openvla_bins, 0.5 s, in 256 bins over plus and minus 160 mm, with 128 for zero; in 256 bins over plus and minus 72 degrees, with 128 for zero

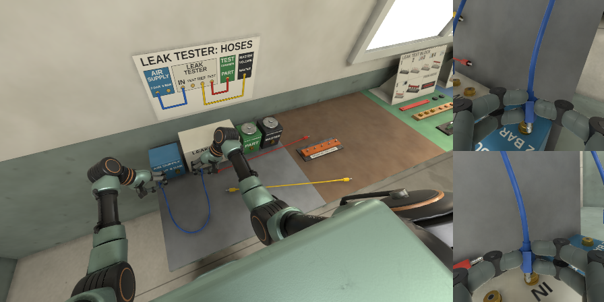R -114 96 778, -49 63 60, -84 -15 -52, 8, tips 0 -14 130, 12 11 131, -12 11 131. L -271 145 739, 45 35 82, -76 64 14, 7, tips 0 14 130, 12 -9 131, -12 -11 131. Base. Camera 754, 0 -61 -79

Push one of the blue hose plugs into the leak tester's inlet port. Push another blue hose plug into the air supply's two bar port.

118 141 145 129 119 118 0 128 128 128 128 128 128 128 128 128 134 136 149 129 137 139 0 128 128 128 128 128 128 128 128 128 128 128 128
